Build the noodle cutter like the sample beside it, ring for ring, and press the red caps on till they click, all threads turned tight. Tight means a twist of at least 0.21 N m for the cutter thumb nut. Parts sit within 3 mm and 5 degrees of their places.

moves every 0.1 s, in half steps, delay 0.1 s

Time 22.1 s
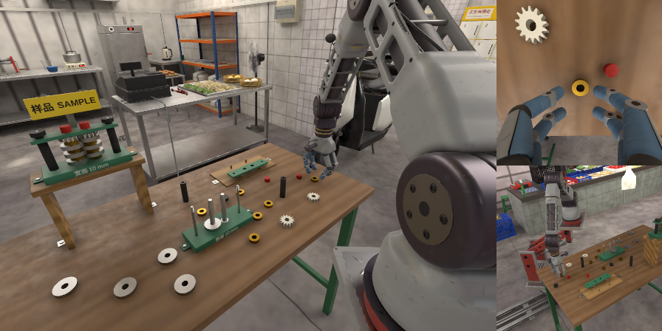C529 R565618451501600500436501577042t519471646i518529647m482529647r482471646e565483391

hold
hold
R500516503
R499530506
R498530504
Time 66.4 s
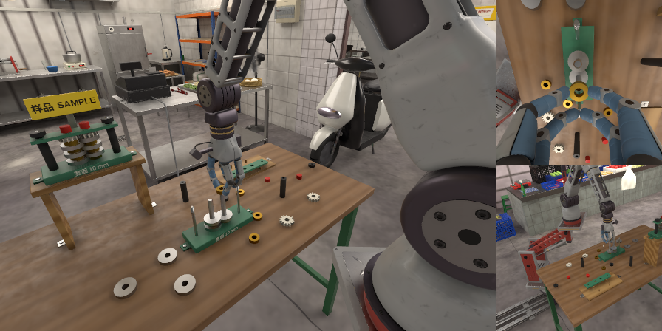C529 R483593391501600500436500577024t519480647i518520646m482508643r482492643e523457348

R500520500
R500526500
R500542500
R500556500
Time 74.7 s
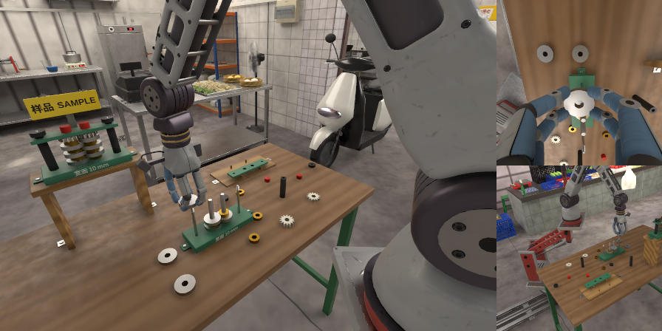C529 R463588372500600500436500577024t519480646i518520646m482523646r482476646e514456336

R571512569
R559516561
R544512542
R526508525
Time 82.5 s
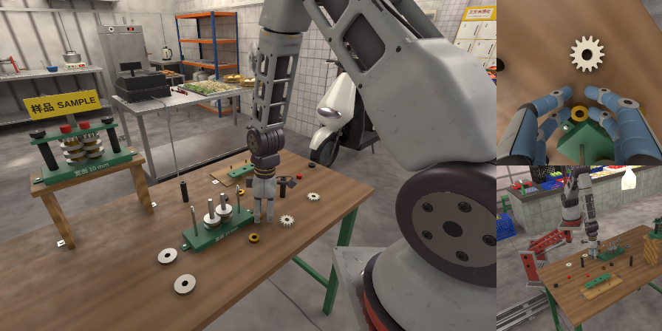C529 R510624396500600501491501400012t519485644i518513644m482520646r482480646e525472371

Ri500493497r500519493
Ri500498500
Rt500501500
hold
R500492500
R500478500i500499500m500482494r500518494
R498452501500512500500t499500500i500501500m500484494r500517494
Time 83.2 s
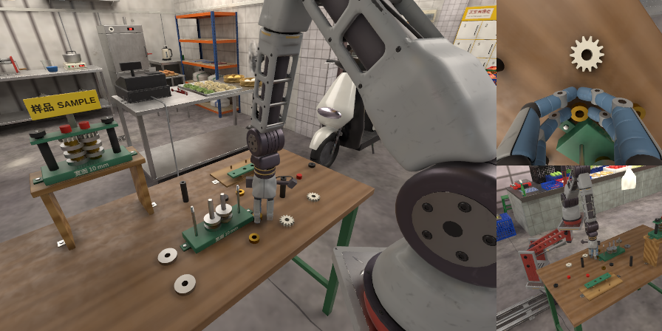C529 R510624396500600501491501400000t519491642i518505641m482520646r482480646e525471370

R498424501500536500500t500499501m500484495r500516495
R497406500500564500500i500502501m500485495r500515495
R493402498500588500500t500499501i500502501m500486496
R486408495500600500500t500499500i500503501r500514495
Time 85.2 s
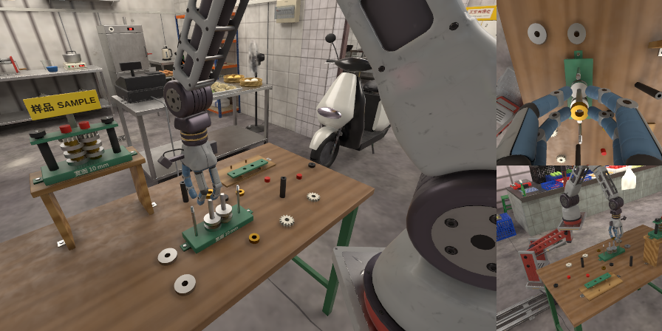C529 R469592379501600500436500577019t519482646i518517647m482520647r482480647e516457341

hold
Rm500488496r500512496
Rr500513496
Rm500487496r500513495
Rr500514495
R499504498m500486495
R498508497r500514495
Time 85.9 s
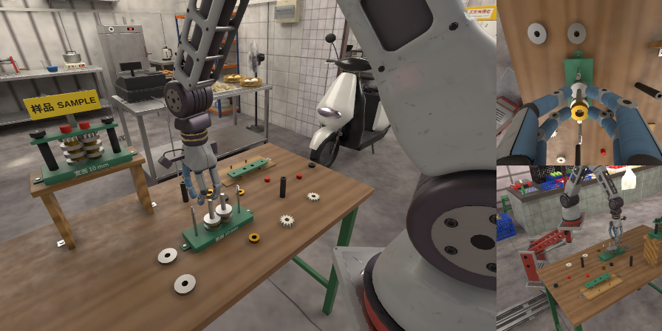C529 R469592379501600500436500577019t519482646i518517647m482520647r482480647e516457341

R498510497m500485495r500515495
R499510498
R500512500m500484495r500516495
R500514500m500484494r500516494
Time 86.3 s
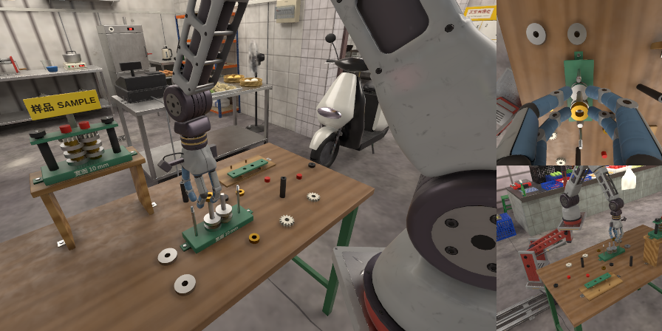C529 R469594378501600500436500577019t519482646i518517647m482520647r482480647e515458342

R500520500r500517494
R500528500m500483494
R500540500
R500548500m500482494r500518494
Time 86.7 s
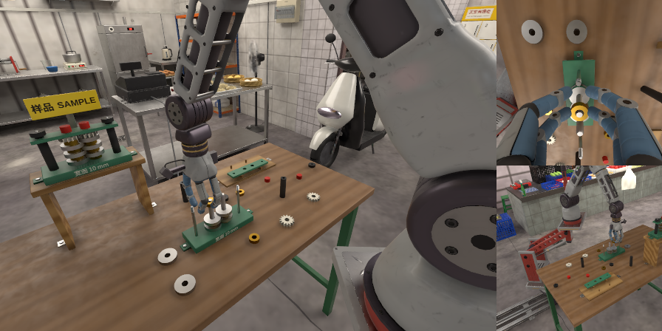C529 R469599379501600500436500577019t519482646i518517647m482520647r482480647e512460344

R500552500
R500544500m500482493r500519493
R499528498m500481493
R499512498
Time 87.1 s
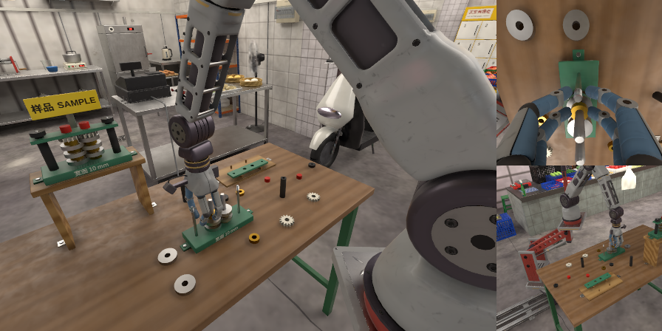C529 R469609379501600500436501577019t519482646i518517647m482520647r482480647e507466348

R500504500r500520493
Rm500480493
Rm500480492r500521492
Rm500479492
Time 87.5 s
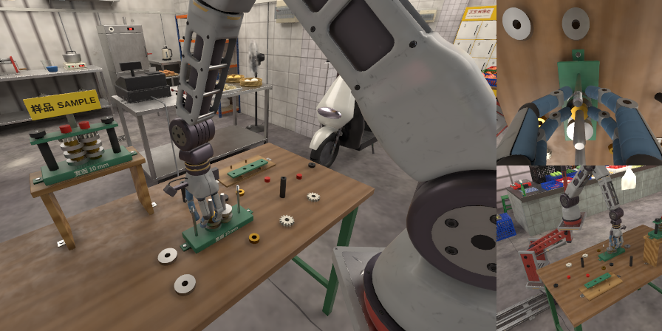C529 R469610379501600500436500577019t519482646i518517647m482520647r482480647e506467349

hold
Rt500497500i500503500m500482492r500518492
Rt500493500i500507500m500486493r500514493
Rt500491500i500510500m500491494r500510494
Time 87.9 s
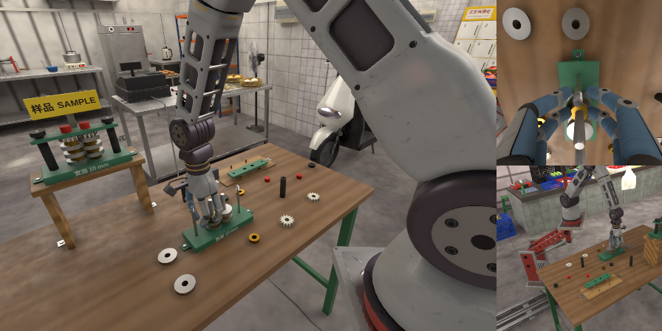C529 R469610379501600500436500577022t519481647i518519647m482520647r482480647e506467349

Rt500490500i500511500m500496495r500505495
Rm500497496r500503496
Rm500499498r500501498
Rm500501500r500500499
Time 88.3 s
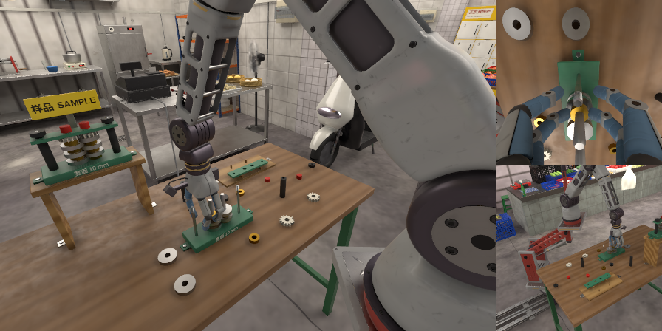C529 R469610379501600500436500577044t519470647i518530647m482521643r482479643e506467349

Rm500502501r500498501
R500494500m500504501r500497501
R500484500m500506502r500495502
R500468500m500507502r500493502
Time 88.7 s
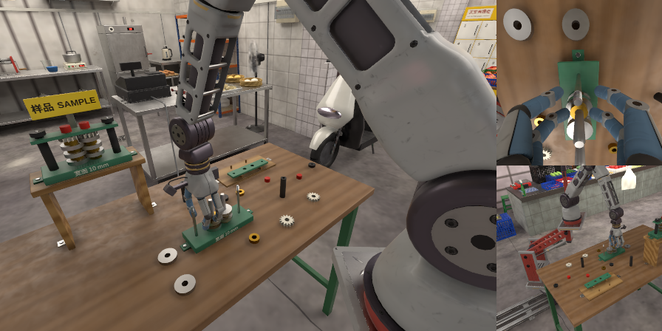C529 R469609379501600500436500577046t519469647i518531647m482524644r482477644e507466348

R500446500m500506502r500494502
R499434498r500496501
R495440496
R488464491
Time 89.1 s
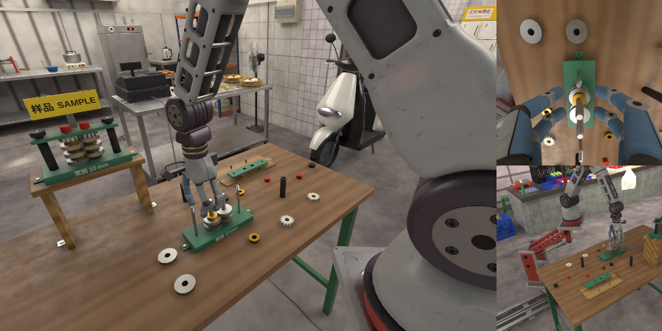C529 R468598378501600500436500577046t519469647i518531647m482530646r482470646e512460344

R476502481r500499500
R463536470
R453556460
R448562454
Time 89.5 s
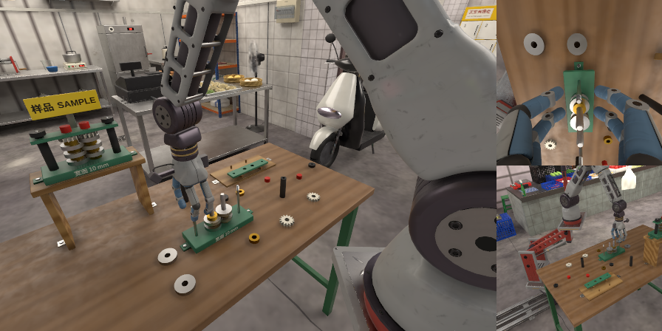C529 R462600373501600500436500577046t519469647i518531647m482531646r482469646e510461341

R444564451
R446560453
R452550456
R461538467
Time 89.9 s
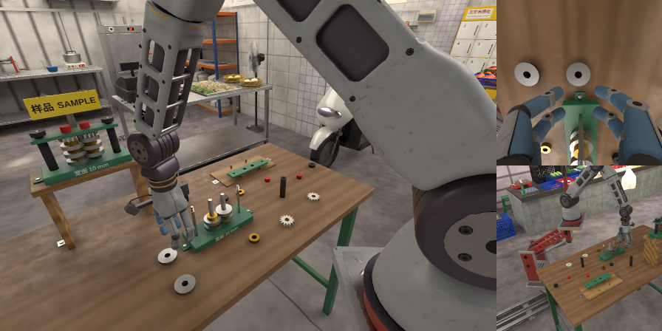C529 R451613363501600500436501577046t519469647i518531647m482531646r482469646e496470340

R473524477
R485512486
R495504494
R497502500
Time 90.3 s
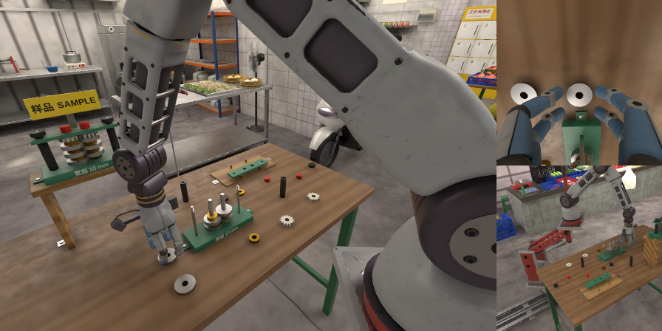C529 R446618358501600500436500577046t519469647i518531647m482531646r482469646e490475337

hold
hold
hold
R500518500
R498532501
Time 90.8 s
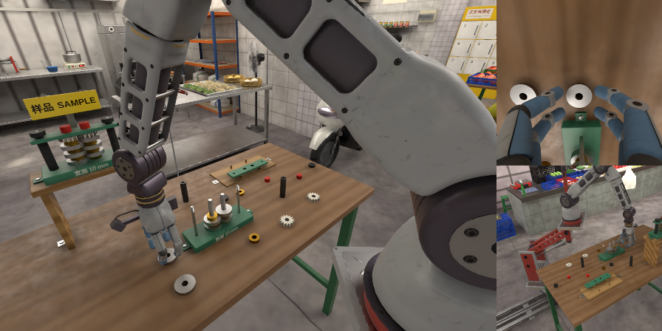C529 R445618358501600500436500577046t519469647i518531647m482531646r482469646e490475337

R498532501
R501520502
R500510500
R500504500
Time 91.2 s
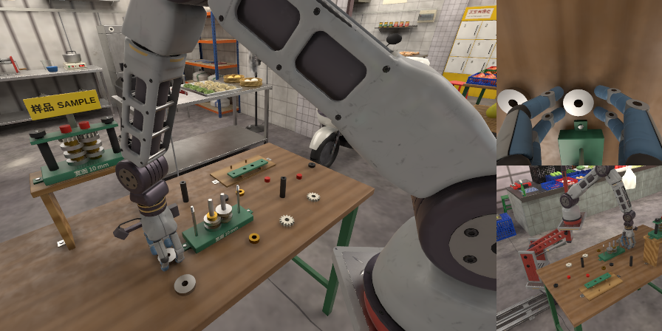C529 R445624359501600500436500577045t519469647i518530646m482531646r482469646e487479339

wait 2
Rt500502500i500499500m500498500r500501500
Rt500505500i500495500m500495500r500505500
Rt500508500i500492500m500492500r500508500
Rt500507500i500489500m500490500r500510500
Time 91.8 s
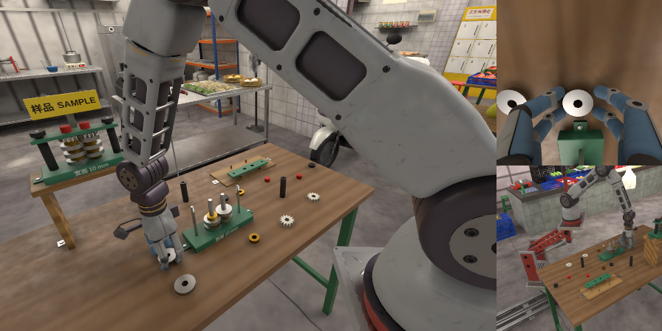C529 R445624359500600500436500577040t519473647i518529646m482528646r482472646e487479339

Rt500505500i500496500m500495500r500498500
Rt499500500m500501500
Rt500506498i500492498m500490497r500511497
Rt500513495i500482494m500481493r500521494
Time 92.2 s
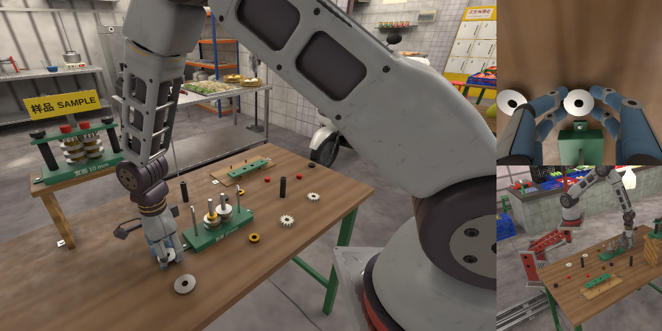C529 R445624359501600500436500577031t518476647i518523646m482525647r482472646e487479339

R502500499t500518493i500476491m500474490r500527491
R502488499i500477491r500524491
R501468502
R502436503
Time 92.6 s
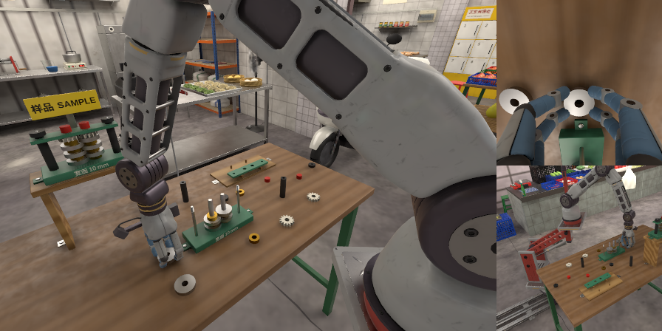C529 R445622358501600500436500577026t519479646i518521646m482523646r482477646e488479339

R506410505
R514398512
R523400521
R536406533
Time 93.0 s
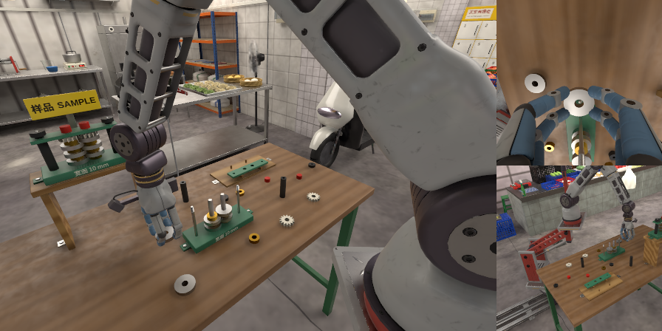C529 R448603360501600500436500577026t519479646i518521646m482522646r482477646e497467335

R549420543
R566446556
R573474563
R572498561
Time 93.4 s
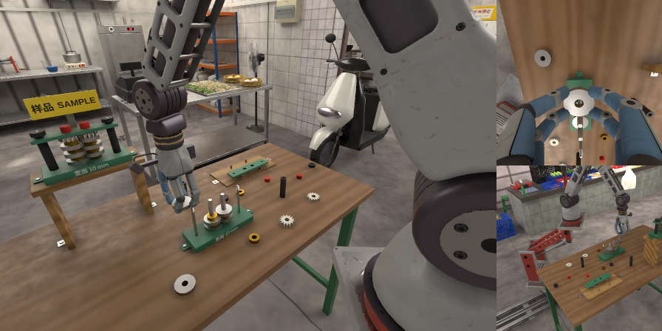C529 R460589371500600500436500577026t519479646i518521646m482522646r482477646e511457336

R562514554
R546516538
R527512523
R512506509
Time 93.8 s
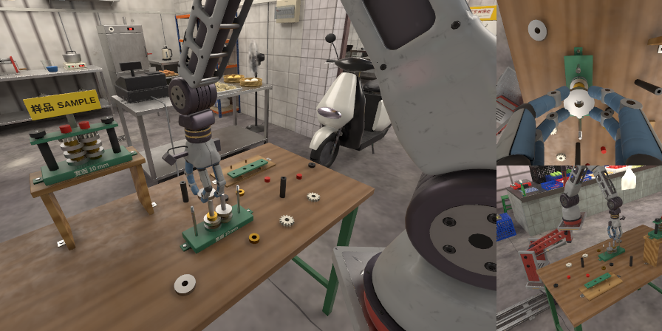C529 R472591381500600500436500577026t519479646i518521646m482522646r482477646e518456342

R502504503
hold
hold
hold
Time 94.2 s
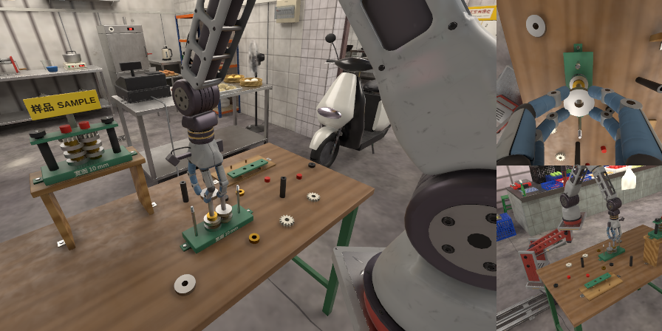C529 R472592382501600500436500577026t519479646i518521646m482522646r482477646e518456343

R500508500
R500516500
R500518500
R500516500
R500520500
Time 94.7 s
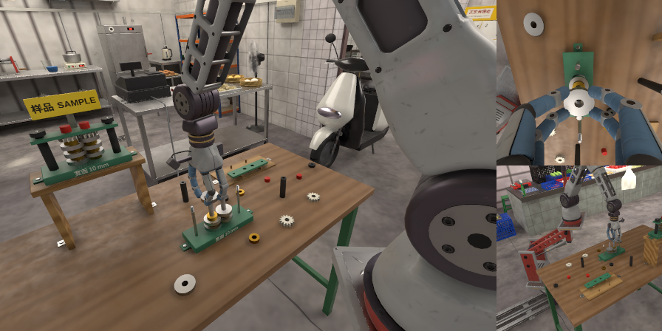C529 R472594382501600500436500577026t519479646i518521646m482522646r482477646e516458344

R500524500
R500530500
R500536500
R500540500
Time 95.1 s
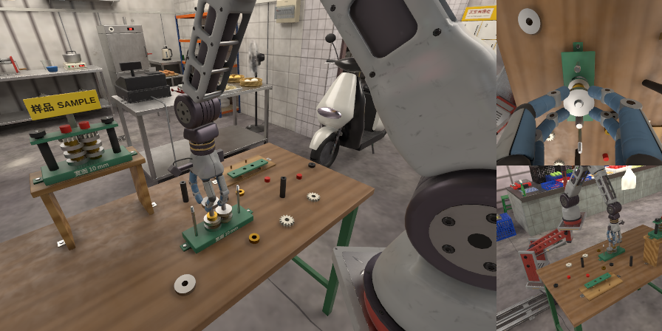C529 R472599382501600500436500577026t519479646i518521646m482522646r482477646e514460346

R499536498
R499526498
R500512500
R500504500
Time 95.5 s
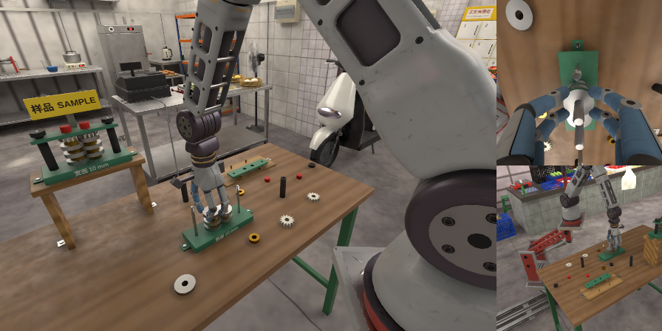C529 R472607382501600500436500577026t519479646i518521646m482522646r482477646e510465349

hold
R500500500
hold
R500500500t499512496i501483494m501482494r501518494
Rt500504499i500494498m500494498r500506498
Rt500499500i500501500m500501500r500499500
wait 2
